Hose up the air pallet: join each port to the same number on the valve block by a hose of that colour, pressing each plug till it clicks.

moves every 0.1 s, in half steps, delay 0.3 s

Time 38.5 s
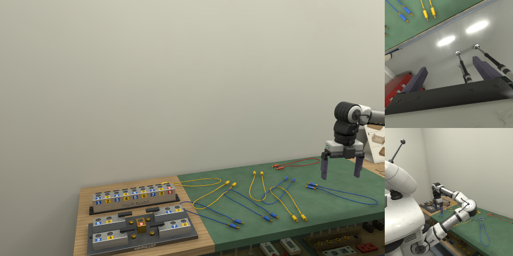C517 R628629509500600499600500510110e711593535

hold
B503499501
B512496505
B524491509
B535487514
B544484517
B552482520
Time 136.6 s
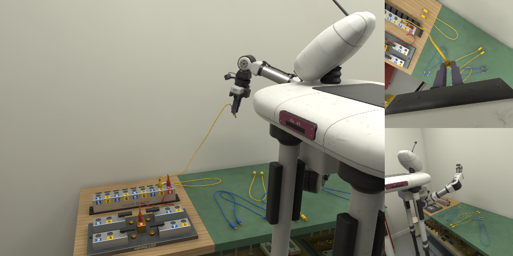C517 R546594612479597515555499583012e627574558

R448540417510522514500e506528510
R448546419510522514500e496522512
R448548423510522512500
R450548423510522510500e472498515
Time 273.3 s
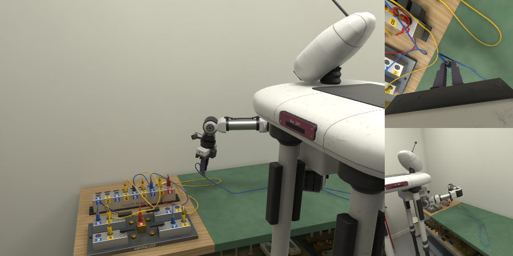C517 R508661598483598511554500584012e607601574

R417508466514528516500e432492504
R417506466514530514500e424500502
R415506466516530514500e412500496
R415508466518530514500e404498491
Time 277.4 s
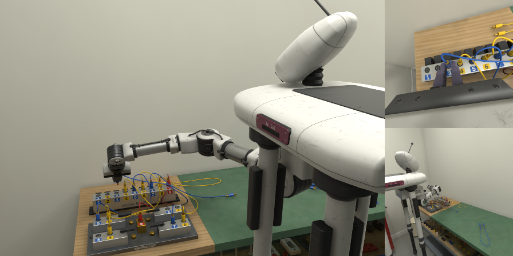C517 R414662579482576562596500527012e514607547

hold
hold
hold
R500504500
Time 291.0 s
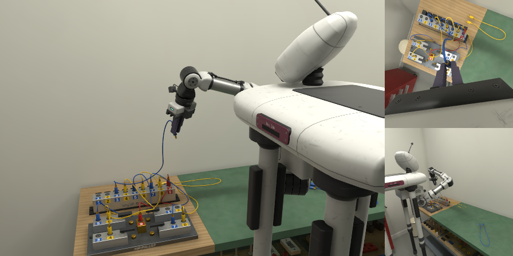C517 R481599549472593525566500575012e580574562

R423550446510522510500
R423550446510522508500
R425548446510524508500
R425548448510524508500
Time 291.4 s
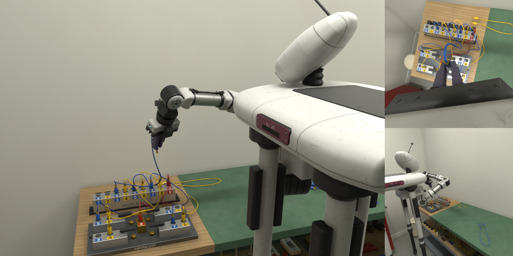C517 R461611536470587539580500560012e554576560

R425548448510524506500e396502445
R427550448508524504500e400508439
R427552450508522504500e402522437
R429560454506522504500e408532434
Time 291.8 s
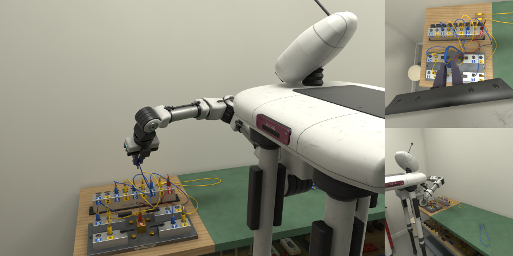C517 R447620526474582550588500547012e537576553

R433566458506524504500e414536430
R437572462506524502500e422540428
R441578468504522502500e428546428
R447586475502522502500e438556434
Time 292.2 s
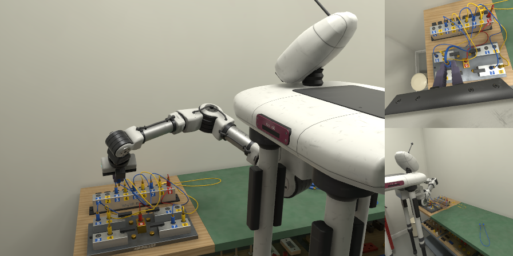C517 R431633515481579559595500530012e515580539

R454592483502524502500e444568435
R462590489502520500500e456566443
R470584495500516500500e469562455
R480570499500510500500e479548467
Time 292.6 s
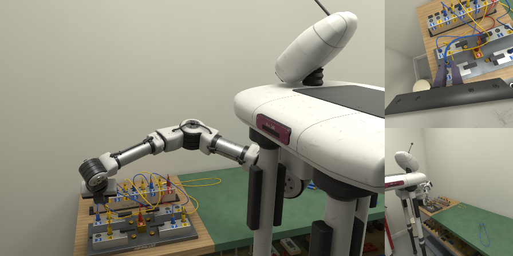C517 R419650508492577564599500513012e499590523

R486558500500506500500
R490538500
R494524502
R496510502
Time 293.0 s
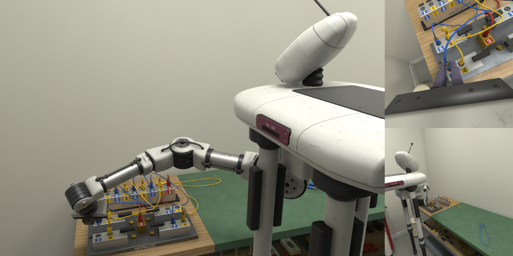C517 R413667506499576565600500502012e491603512

R498504500
hold
hold
hold
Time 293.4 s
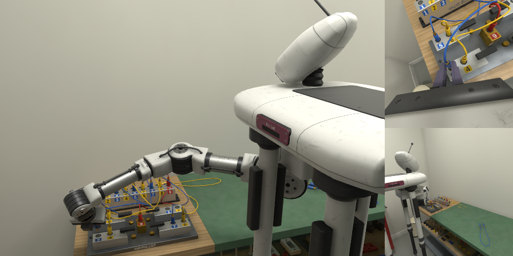C517 R411671507499576565600500501012e490608510

R502504500
R502508500498500500500
R500510502
R500510502
R502508502498500500500
R502508500
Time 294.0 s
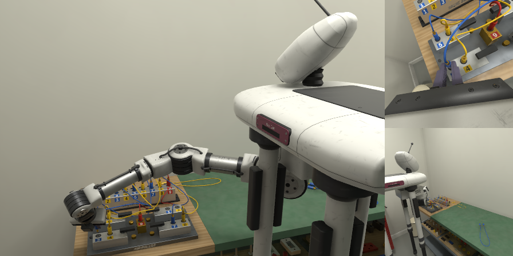C517 R411672507499576565600500501012e490608510

R500508500
R500510500
R500510502
R500510502
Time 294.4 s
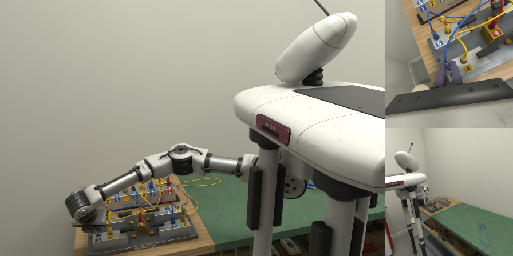C517 R412674507499577563600500501012e490609511

R500510500
R500510498
R500512500
R500514500
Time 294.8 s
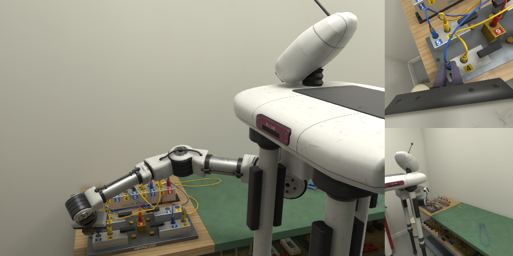C517 R412677507499577563600500501012e490611511

R500516500
R500518500
R500518500
R500522500e498504498
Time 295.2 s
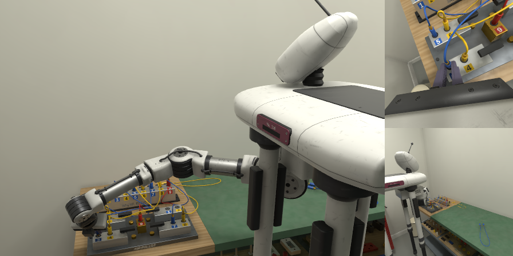C517 R412678507499577564600501501012e490612510

R500526500
R500528500
R500532500
R500528500
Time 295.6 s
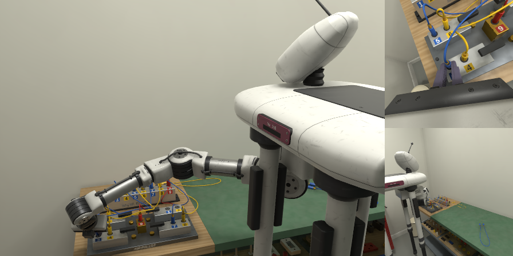C517 R412679507499576565600501501012e490612509

R500530500
hold
R500526500
R500520500
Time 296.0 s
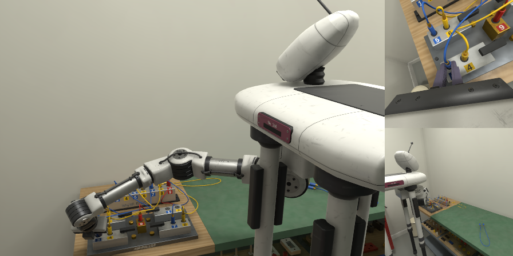C517 R412680507499576565600501501012e489613509

R500516500
R502510500
R500506500
R500502500
R500500500
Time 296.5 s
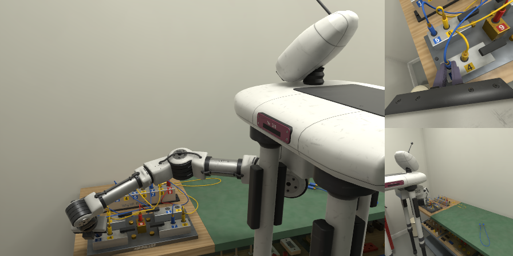C517 R412680507499576565600501501012e490613509

hold
hold
R500500500500500498513
hold
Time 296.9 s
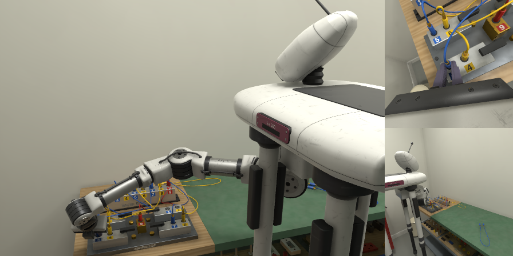C517 R412680507499577564600500501012e490612510

hold
hold
hold
hold
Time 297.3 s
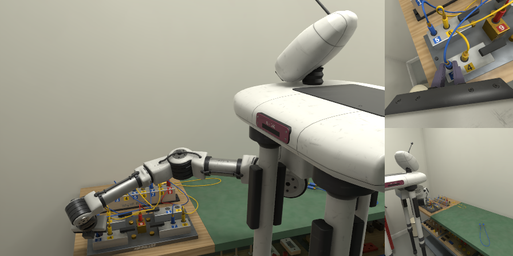C517 R412680507500577564600500501025e490612509

R500492494
R502482486
R501462478498500502500
R501440476494504500500e500464494
R501420478488510500500e500454492
R499406480482516500500
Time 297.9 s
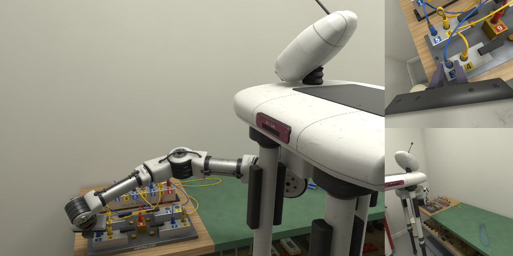C517 R412677505499577564600500501025e490610509

R502400486478520501500
R506400492476520503500
R510402506476520505500e512454516
R519408524476522505500e521452529
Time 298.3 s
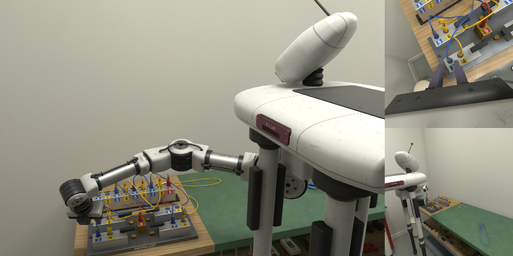C517 R412662501503582557600500494025e490603508

R527424543476520505500
R536444565476520505500
R542464579476520507500
R544482585478520507500
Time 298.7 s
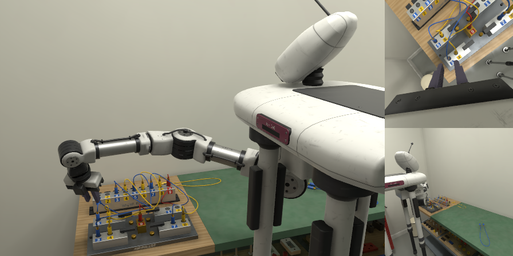C517 R414640502508591540598501479025e493593512

R546494587478520509500e562500590
R546500587478520509500e566502584
R548500589478520509500
R548502587478520511500
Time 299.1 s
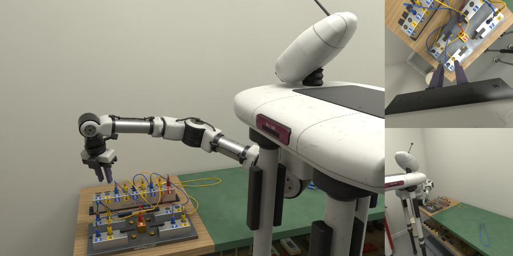C517 R423631518508597523593501464025e503590530

R546502589480520511500
R546504589480520513500
R548508587480520513500
R548512587480520513500e575526548
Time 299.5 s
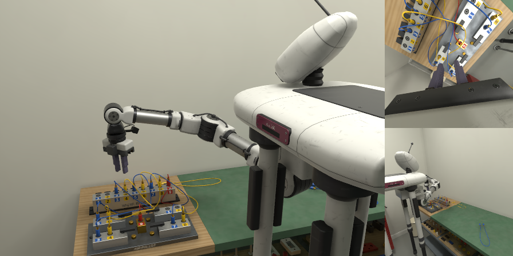C517 R433631537503600505587501450025e518592547

R546518587482520514500e579530544
R546526585482520516500e575536540
R546532583482520516500
R544538583484520516500
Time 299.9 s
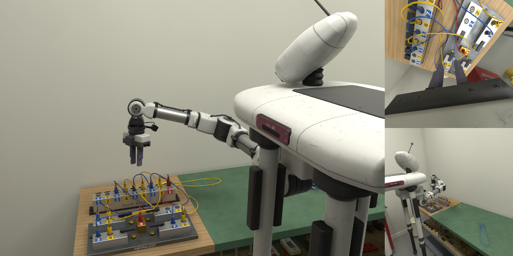C517 R445633558491599489577500436025e539600562

R542542581484520516500
R542548579484520516500
R542550577486520518500e564550512
R542552577489520520500
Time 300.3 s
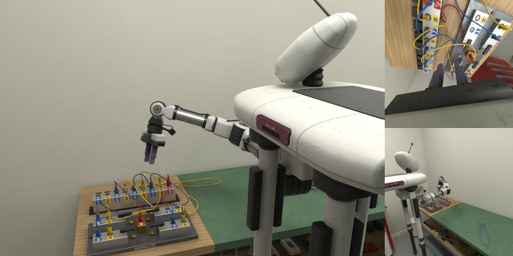C517 R453639574478596480568500426025e551607567

R544552575489520520500
R544554575489520520500
R542554577489520520500
R542554577489520520500
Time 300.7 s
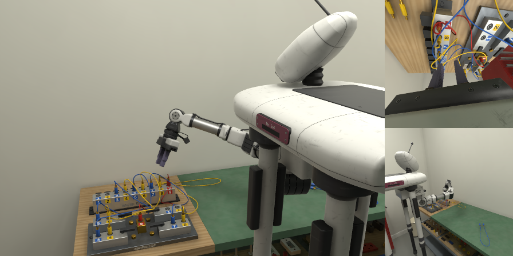C517 R462649591462589475556501417025e565619570

R540554575491520520500
R540554575493520522500e528546489
R536558573493520522500e520540489
R528562569493520520500
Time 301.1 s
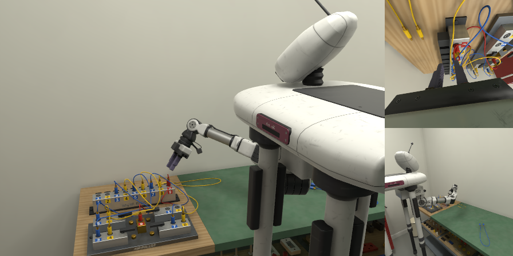C517 R471661608445579474542500409025e574632569

R513562554496514514500
R495554530498508508500
R482540512500504504500
R482526502
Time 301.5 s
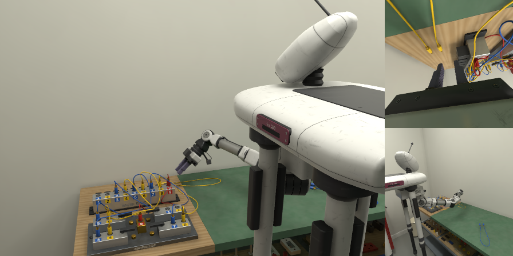C517 R479675625428566480527500404025e576642566

R488514498
hold
hold
hold
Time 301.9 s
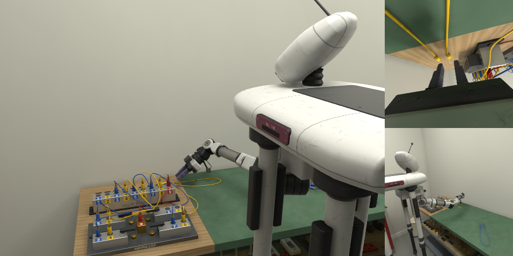C517 R477683628425564481525500403025e572644565

R486502496
R470506493
R456512489500498500500
R450516487
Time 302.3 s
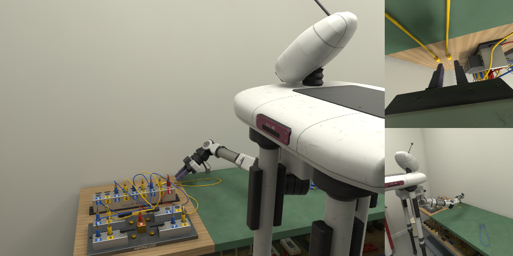C517 R476683628426564481525500403025e572645565

R456522487
R470530491
R482528496
R490520498
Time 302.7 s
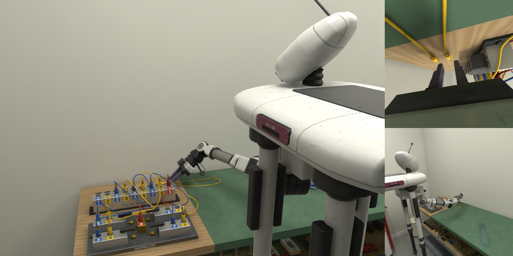C517 R467686626426564481526500403025e565644565

R496512498
R500508500
hold
R500502500
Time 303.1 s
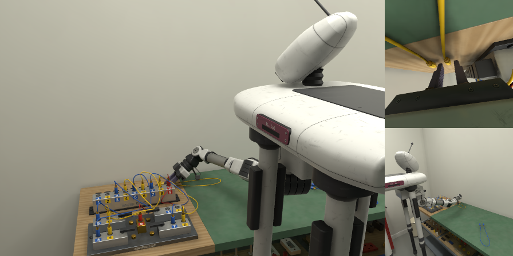C517 R463691624426564481526500403025e560645563

R500502500500498498474
hold
R498498500500500500500
R500500500
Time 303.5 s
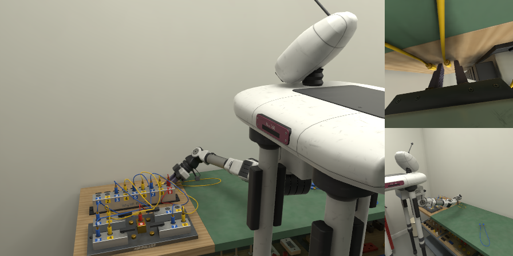C517 R463692624426564481525500403025e559646563

hold
hold
hold
hold
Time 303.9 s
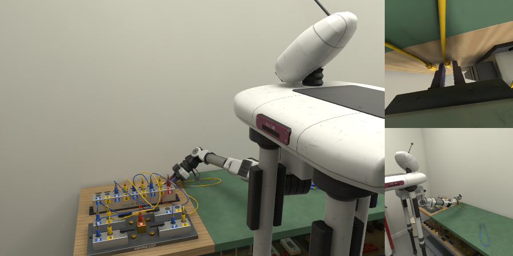C517 R462692624426564480526500403013e559645563

R502484498
R502464494e522488509
R506440490502496494500e526472515
R510424486504492486500e520458517
R520420487505488478500e512444516
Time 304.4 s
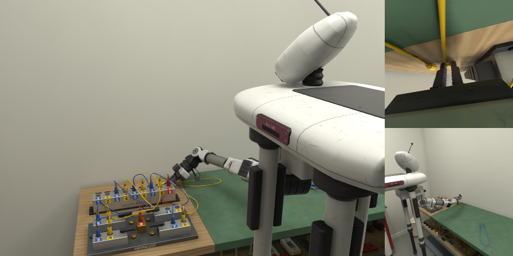C517 R463691624426564480526500403012e560645563

R530424487509484472500e502434518
R544436491511484470500e508436516
R558450494511484470500
R568464496511482468500
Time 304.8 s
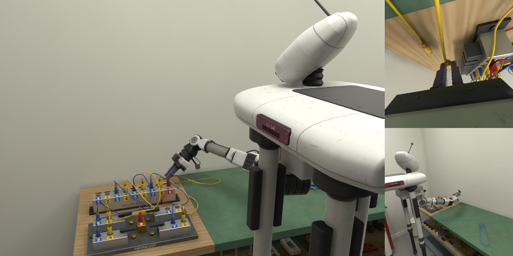C517 R465676621434572479531500405012e564637567

R574478496513482468500
R578488494515484470500
R578496490515484472500
R575500478515482472500e550476503
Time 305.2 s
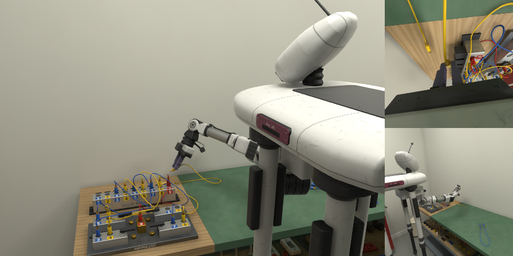C517 R477665620455587479543500410012e568625570

R569500466517482472500e556472500
R551500447519482471500
R530500431519484471500
R508500424519484473500
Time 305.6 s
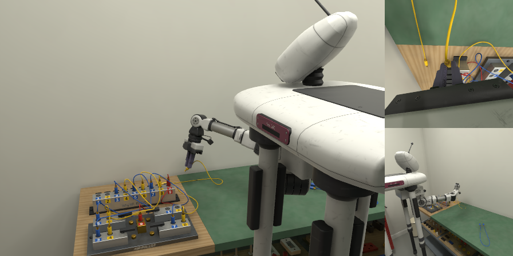C517 R494664617478596486554500416012e578620570

R492500420519482473500
R478500421521482473500e468470503
R472498421521484475500e456466503
R472498423523484477500e450462499
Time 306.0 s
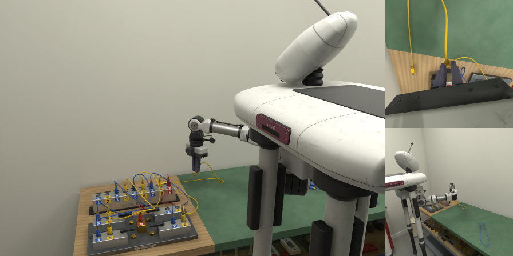C517 R502664604499600500564501423012e585615570

R470500423523484477500e438440496
R470500423523484477500e430428490
R470496425525484479500e422428484
R470502425526482481500e415454480
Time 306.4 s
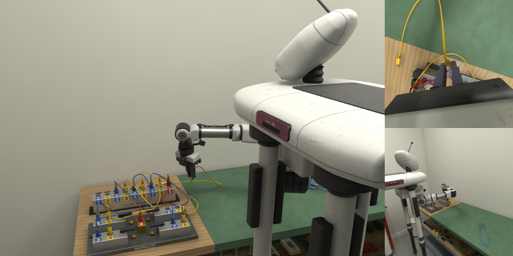C517 R497664587516597519574501432012e577608571

R468502425526484481500e409470476
R464504427526486483500e401466467
R460506433524486485500e403472463
R467520451514490490500e425498472
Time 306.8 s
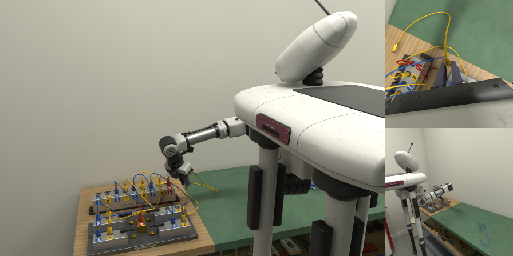C517 R491664570528588540582500442012e560594567

R477532471506496496500e454516485
R490532486
R496522496
R500510500
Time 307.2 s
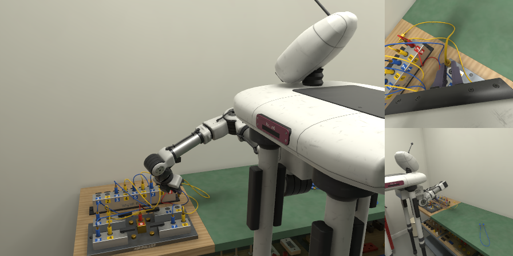C517 R483666556532576556587500451012e541590561

R500504500
hold
hold
hold
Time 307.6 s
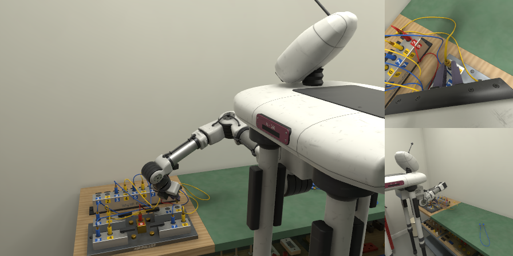C517 R482671555532576557587500451012e537593560

hold
R500504500
R500506500
R500508502
R500508502
R502510500
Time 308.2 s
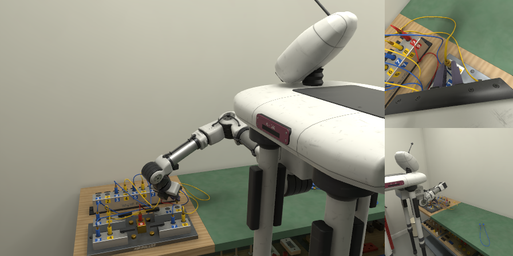C517 R482672555532576557587500451012e537594560

R502510500498500502500
R500508500
R500508502
R500510500
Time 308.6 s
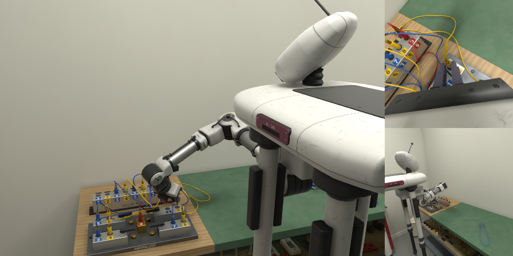C517 R482673555532576557587500451012e537595560

R500510500
R500510500
R500510500
R500512500
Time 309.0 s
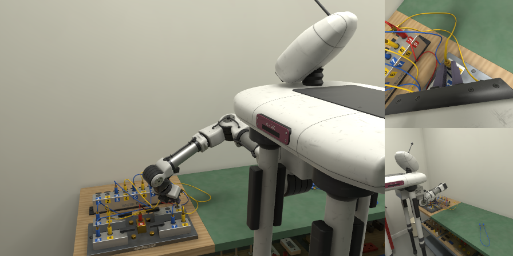C517 R482676555531577556587500451012e538596561

R500514502
R500514500
R500514502
R502516502e496502498
